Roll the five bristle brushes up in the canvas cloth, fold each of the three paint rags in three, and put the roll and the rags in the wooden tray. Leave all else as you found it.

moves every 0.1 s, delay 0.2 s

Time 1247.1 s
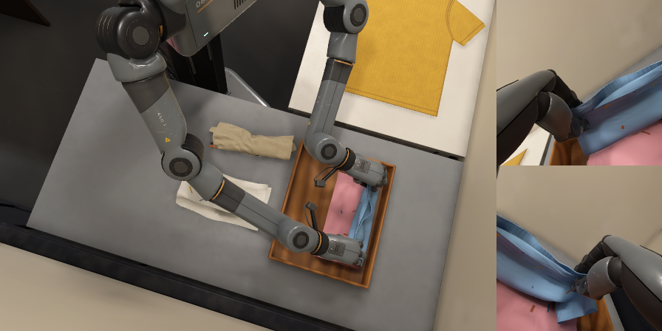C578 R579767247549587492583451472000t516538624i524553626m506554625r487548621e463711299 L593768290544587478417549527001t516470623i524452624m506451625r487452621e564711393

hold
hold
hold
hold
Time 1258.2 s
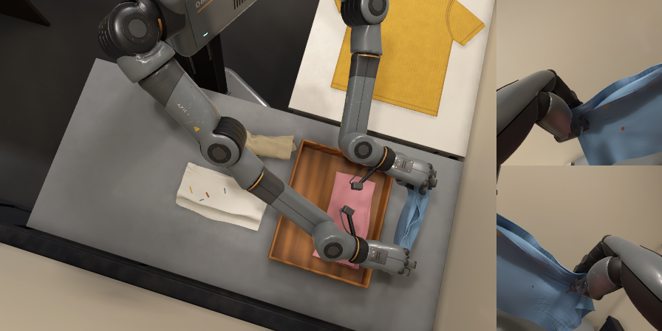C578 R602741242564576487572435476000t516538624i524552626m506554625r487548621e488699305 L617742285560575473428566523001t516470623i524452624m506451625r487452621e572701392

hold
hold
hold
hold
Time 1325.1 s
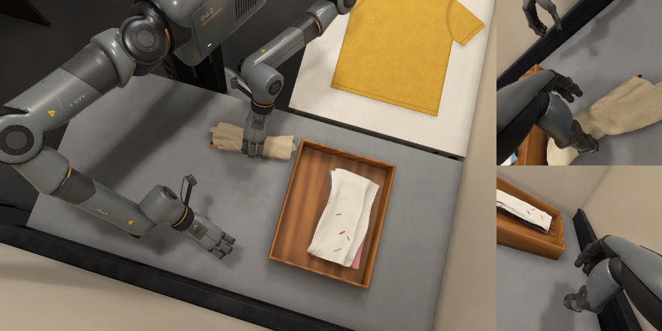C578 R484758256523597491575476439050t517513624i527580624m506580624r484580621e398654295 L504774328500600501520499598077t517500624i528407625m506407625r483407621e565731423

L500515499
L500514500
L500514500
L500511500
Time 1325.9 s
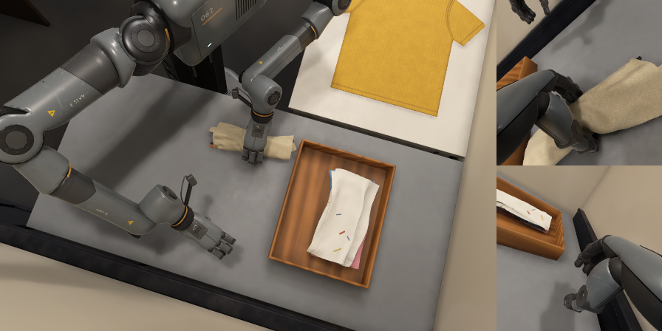C578 R484758256523597491575476439050t517513624i527580624m506580624r484580621e398654295 L504786326500600500520500598077t517500624i528407625m506407624r483407621e561734424

Lt500496500i500501500m500500501
Lt500491500i500504500m500503500r501506500
Lt501486501i499508501m500505501
Lt501485500i499508500m500507500r501506500
L501502501t501486500i499508500m500507500r500504500
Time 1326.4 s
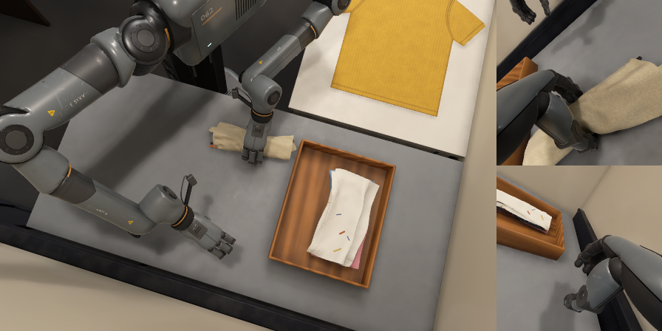C578 R484758256523597491575476439050t517513624i527580624m506580624r484580621e398654295 L504787326500600499519501598072t517497624i528409625m506408624r484410621e561734424

L501502501t501488499i500507499m500506499r500504500
Lt501488498i499508499m500507499r501506500
Lt501488498i499509499m500508499r501508500
Lt500487498i499509499m500509499r501508500
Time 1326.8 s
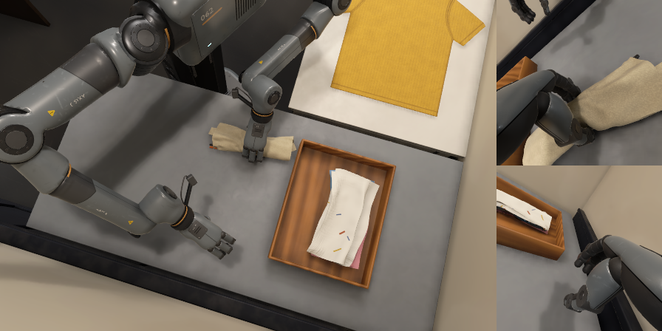C578 R484758256523597491575476439050t517513624i527580624m506580624r484580621e398654295 L504786327500600500520500598053t517486624i527417625m506415624r484416621e562734424

Lt500489498i499510499m500509500r501508500
Lt500491498i499510499m500508500r501507500
Lt501491499i499509499m500507500r501506500
Li499509499m500506499r500505500
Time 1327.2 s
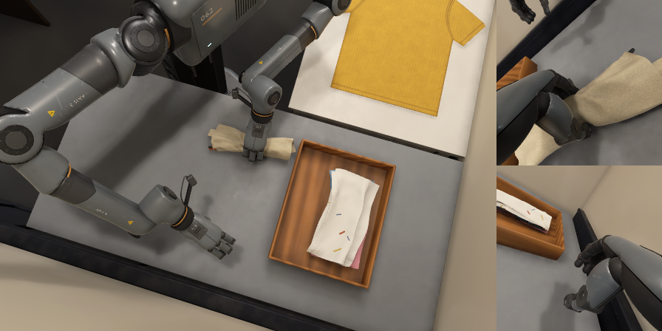C578 R483758256523597491575476439050t517513624i527580624m506580624r484580621e398654295 L504787326500600500520500598035t517476622i526424624m506425624r485425621e562734424

Lt501490498m500506499r500505500
Lt501489498i499508499m500506499r500505500
Li499508499m500506499
Lt500488498r500505500
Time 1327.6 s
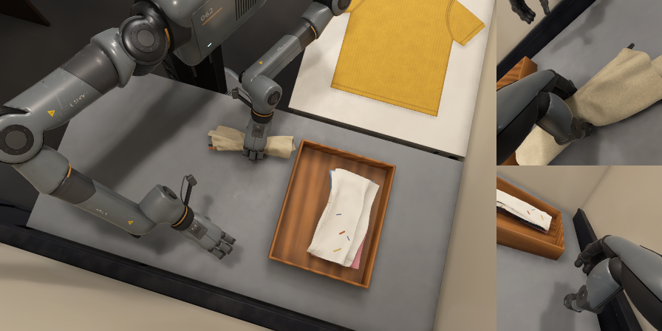C578 R483758256523597491575476439050t517513624i527580624m506580624r484580621e398654295 L504787326500600500520500598031t518476623i526428624m506429624r485430621e562734424

Li499507499m500505499
Lt501487497i499507499m500505499r500505499
Lm500505499
Lt501487497i500506499r500504499
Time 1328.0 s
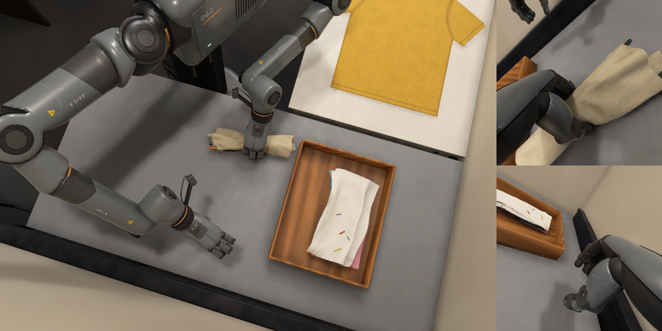C578 R484758256523597490575476439050t517513624i527580624m506580624r484580621e398654295 L504787327500600500520500598025t517474623i525432624m506432624r486433622e562734424

Li500506499m500504500r500504500
Lt500491498i500506499m500503500r500504500
Li499506499
Lt501492498i499507499m500503500r500504499
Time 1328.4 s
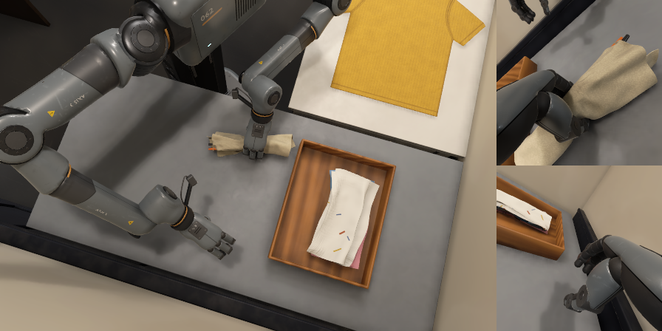C578 R483758256523597491575476439050t517513624i527580624m506580624r484580621e398654295 L504787326500600500520500598015t518467622i525435624m506437623r486435621e562734424

L500500501r500504500
Lt501492498m500502500
Li500506499m500502500r500504500
Lt501491498m500503500
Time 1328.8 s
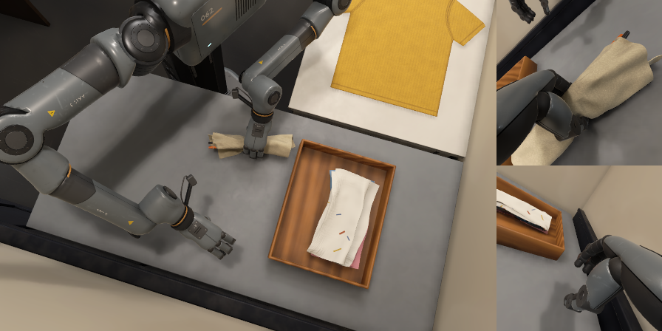C578 R484758256523597491575476439050t517513624i527580624m506580624r484580621e398654295 L504787327500600500519500598010t518465621i525438624m506440623r486438622e562734424

Li499507498r500503499
Lm500503499r500503499
Lt500490497i499508498m500503499r500504499
hold
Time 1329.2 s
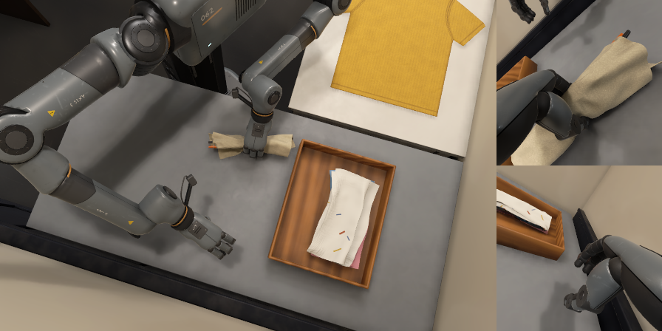C578 R484758256523597491575476439050t517513624i527580624m506580624r484580621e398654295 L504786327500600500519500598009t518465622i525438624m506441624r486440622e562734424

Lm500503499
hold
Lt501489497m500503499
hold
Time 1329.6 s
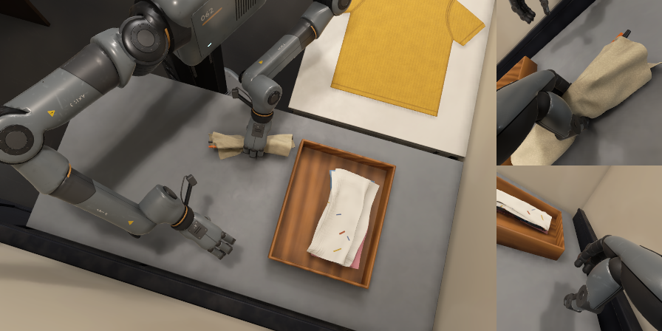C578 R484758256523597491575476439050t517513624i527580624m506580624r484580621e398654295 L504786327500600500519500598009t518465622i525438624m506441624r486442621e562734424

hold
Li499508498m500504499
Lr500503500
hold
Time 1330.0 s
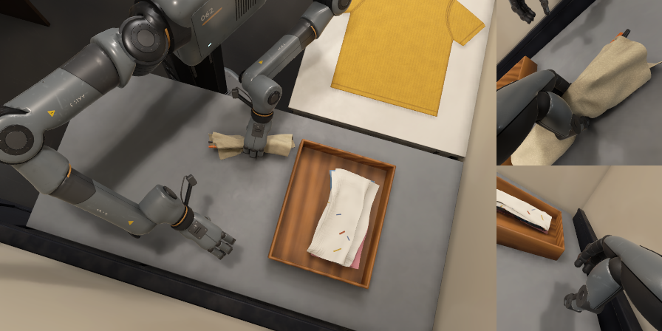C578 R484758256523597491575476439050t517513624i527580624m506580624r484580621e398654295 L504786327500600500519500598009t518465622i525438624m506441624r486442621e562734424

L500500500t500488496i499509497
L500498499r500503499
L500495499
L500492498
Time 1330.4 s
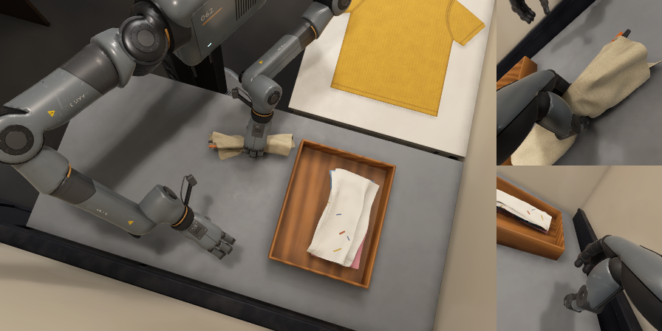C578 R484758256523597491575476439050t517513624i527580624m506580624r484580621e398654295 L504786327500600500519500598008t518465622i525439624m506442624r487443622e562734424

L500491498
L499490497
L498490497m500503499
L498489497
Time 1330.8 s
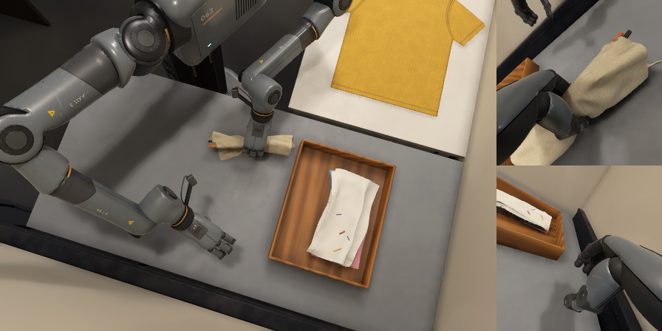C578 R484758256523597491575476439050t517513624i527580624m506580624r484580621e398654295 L504783326500600500519500598007t517465622i525439624m506443624r487443622e562733423

L499488497
L499489497
L499492498
L499494498
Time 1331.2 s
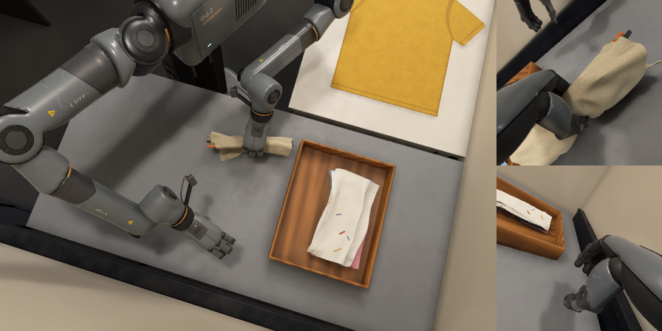C578 R484758256523597491575476439050t517513624i527580624m506580624r484580621e398654295 L503779325500600500519500598007t517465622i525439624m506443624r487443621e562733421

hold
hold
hold
hold
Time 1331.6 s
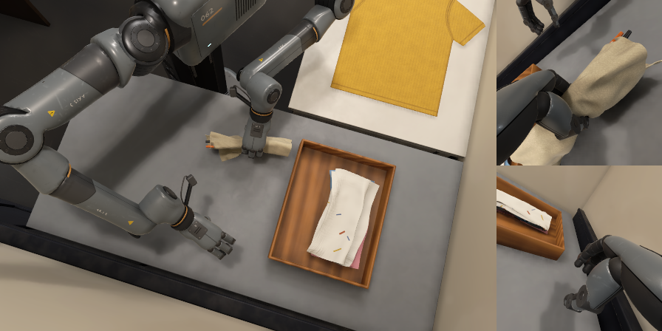C578 R484758256523597491575476439050t517513624i527580624m506580624r484580621e398654295 L503777324500600500520500598007t517465622i525439624m506443624r487443621e563733420

hold
hold
L500497499
L499494499500500499500
L499489497e503496492
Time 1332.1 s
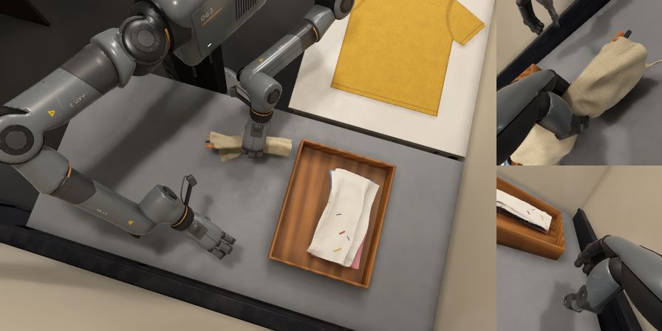C578 R484758256523597491575476439050t517513624i527580624m506580624r484580621e398654295 L503777324500600500520500598007t517465622i525439624m506443624r487443621e563733420

L498485496500500498500
L498482495
L498479495500500498500
L498478495500500498500
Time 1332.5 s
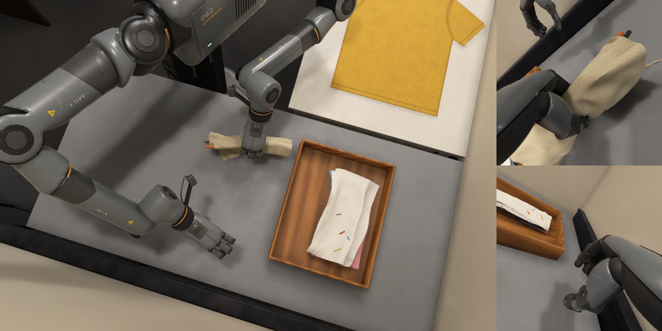C578 R484758256523597491575476439050t517513624i527580624m506580624r484580621e398654295 L503772323502600500520499598007t517465622i525439624m506443624r487443621e563731417

L499478494500500497500
L501478493501500497500
L502477492501499498500
L502477493500499498500
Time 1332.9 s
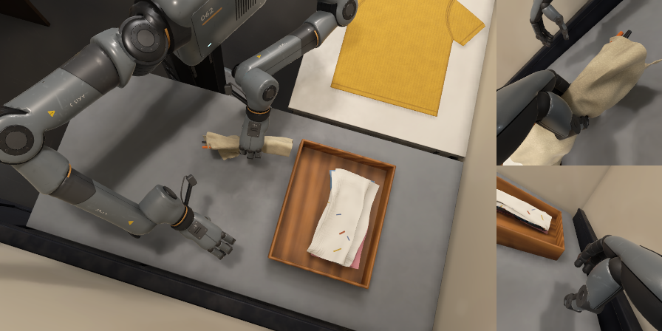C578 R484758256523597491575476439050t517513624i527580624m506580624r484580621e398654295 L502763320505600501519498598007t517465622i525439624m506443624r487443621e563730411

L504478492500499497500
L508480492500499497500
L511482491500498498500
L516486490501496499500
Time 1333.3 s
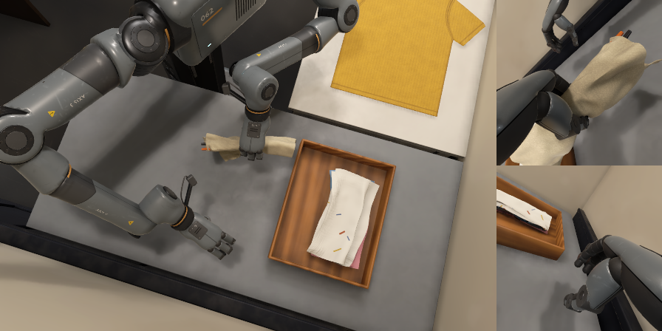C578 R484758256523597491575476439050t517513624i527580624m506580624r484580621e398654295 L503754317509600501518497598007t517465622i525439624m506443624r487443621e563728405

L520489489501495500500
L523491488500495500500
L525492488500495499500e508492497
L525492488500494500500
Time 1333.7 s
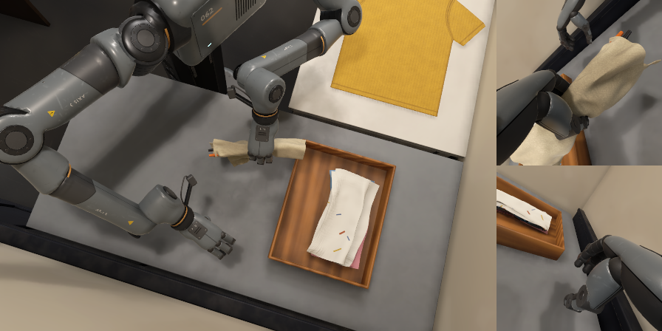C578 R484758255523597491575476439050t517513624i527580624m506580624r484580621e398654295 L510747313510599503513496599007t517465622i525439624m506443624r487443621e565725401

L524493488500494500500
L522494488501493500500
L521496488501492500500
L518497488500491500500
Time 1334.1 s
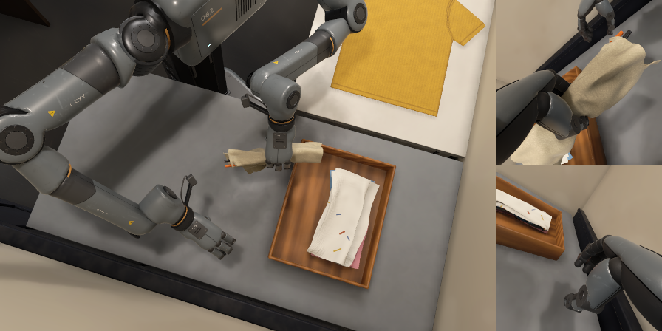C578 R484758256523597491575476439050t517513624i527580624m506580624r484580621e398654295 L521744307510599504505495600007t517465622i525439624m506443624r487443621e567722400

L516498489500490499500
L516499489500489499500
L516499488500489500500
L515499488499489500500
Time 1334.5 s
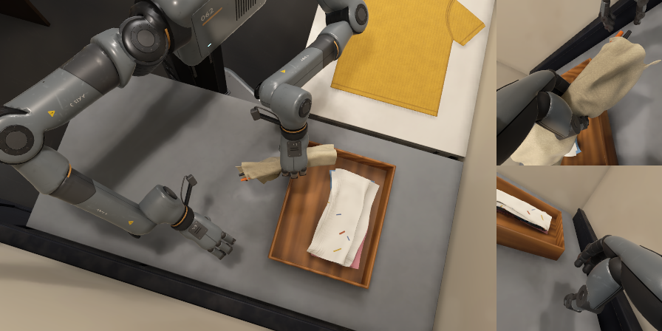C578 R484758256523597491575476439050t517513624i527580624m506580624r484580621e398654295 L529743302510599507491494599007t517465622i525439624m506443624r487444621e567721397

L515499489500489500500
L516500489500489500500
L516499489500489500500
L515499489500489500500
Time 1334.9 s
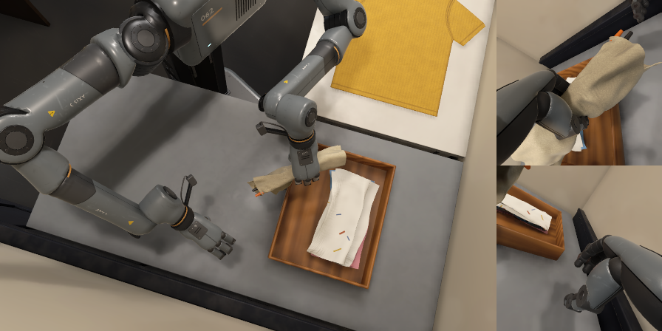C578 R484758255523597491575476439050t517513624i527580624m506580624r484580621e398654295 L536743297508599509474494596007t517465622i525439624m506443624r487444621e566720394

L515500489500489500500
L514500489500489500500
L513499489500489499500e499493490
L510500490499490499500e503489490
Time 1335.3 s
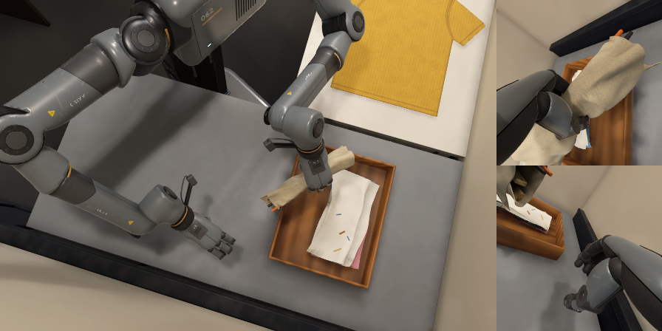C578 R484758256523597491575476439050t517513624i527580624m506580624r484580621e398654295 L542743293507599511460493591007t517465622i525439624m506443624r487444621e564719390

L509501491499490500500e504487491
L509501492500490500500e501489491
L509501491500490500500e501488490
L509501491500490500500e502487489
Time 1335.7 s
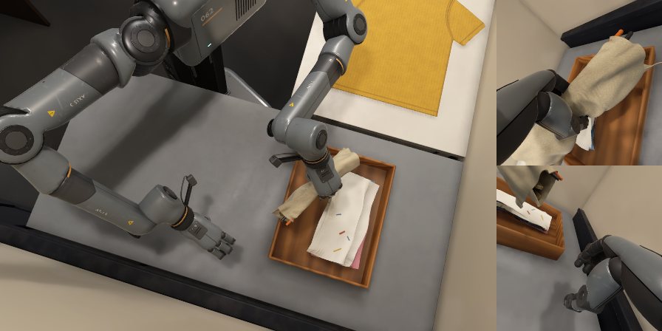C578 R484758255523597491575476439050t517513624i527580624m506580624r484580621e398654295 L548744288505599511444493583007t517464622i525439624m506444624r487444621e564715386

L509500491499490500500t501490497e499490490
L508500491499490500500e495494490
L508500491500490500500
L508501492500490500500m500503499r500502500
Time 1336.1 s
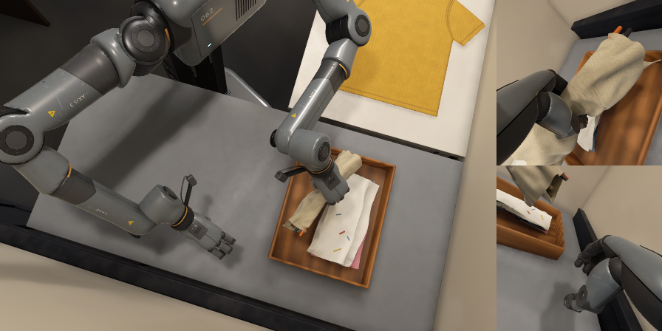C578 R484758255523597491575476439050t517513624i527580624m506580624r484580621e398654295 L552744284503599512432493573004t517462621i525440624m506444624r487444621e564710381

L508500491499490500500
L507500492499491500500
L506501494500493500500
L505500496500495499500
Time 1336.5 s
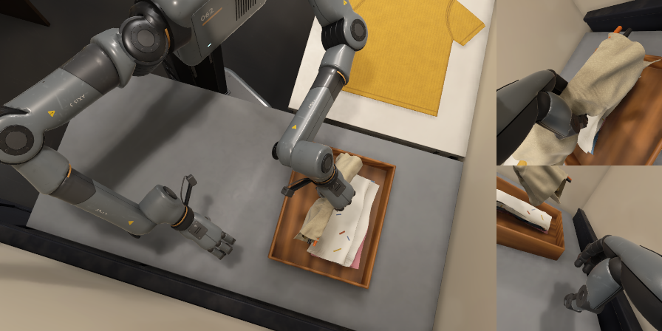C578 R484758255523597491575476439050t517513624i527580624m506580624r484580621e398654295 L555745280501599512422493562004t517462622i525440624m506444624r487444622e561708376

L503500497500497500500
L501500499
hold
Lr500502499
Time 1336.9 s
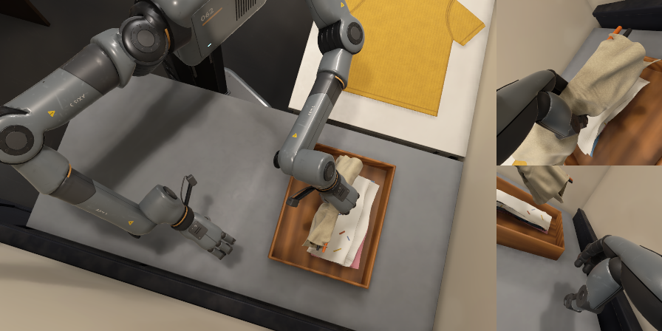C578 R484758255523597491575476439050t517513624i527580624m506580624r484580621e398654295 L557745278500599513417493555004t517462622i525440624m506444624r487444622e558706374

hold
L500500500
L500503500500499499500
L500507500500498499500
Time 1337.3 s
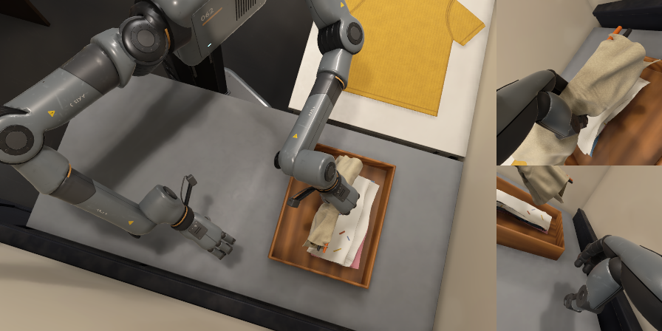C578 R484758256523597491575476439050t517513624i527580624m506580624r484580621e398654295 L557745278500599513417493555004t517462622i525440624m506444624r487445621e558706374

L501513499500497500500
L501518498500496499500
L501521498500495499500
L501522499500495499500
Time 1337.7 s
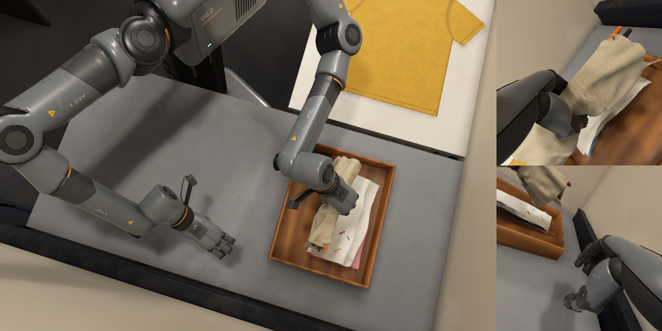C578 R484758256523597491575476439050t517513624i527580624m506580624r484580621e398654295 L558748277500599513415493552004t517462622i525440624m506444624r487445621e557707373

L501521499500496499500
L500520499500497499500
L499519500
L499518501e498502500
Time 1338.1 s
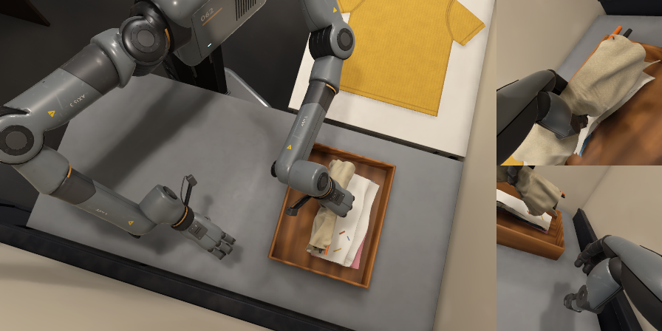C578 R484758255523597491575476439050t517513624i527580624m506580624r484580621e398654295 L558757277501599514412494547004t517462622i525440624m506444624r487445621e553709372

L498516501499499500500e501499500
L499513501e502497499
L499510501e501498498
L499506500
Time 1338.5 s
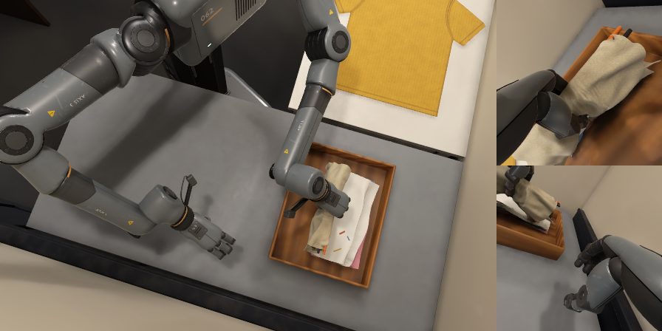C578 R484758255523597491575476439050t517513624i527580624m506580624r484580621e398654295 L557766277501599513411495545004t517462622i525440624m506444624r487445621e551710371

L500503500
hold
L500499501i499508498
hold
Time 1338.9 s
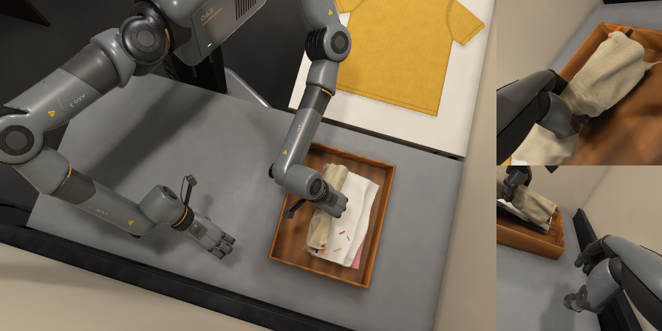C578 R484758255523597491575476439050t517513624i527580624m506580624r484580621e398654295 L557770277501599513411495544003t517462622i525440624m506444624r487445621e551709371

Lt501490497
Lm500503499r500502500
hold
Lt501489497i499508497
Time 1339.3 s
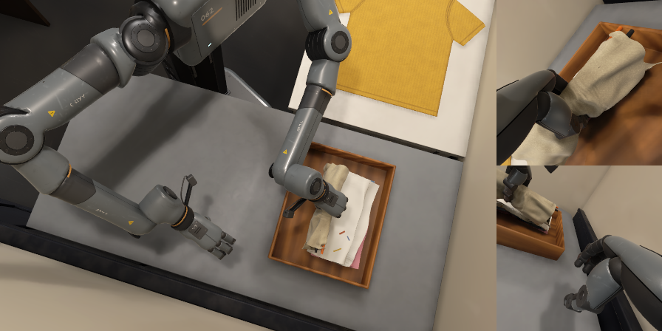C578 R484758256523597491575476439050t517513624i527580624m506580624r484580621e398654295 L557770277501599513411495544003t517462622i525441624m506444624r487445621e551709371

hold
hold
hold
hold
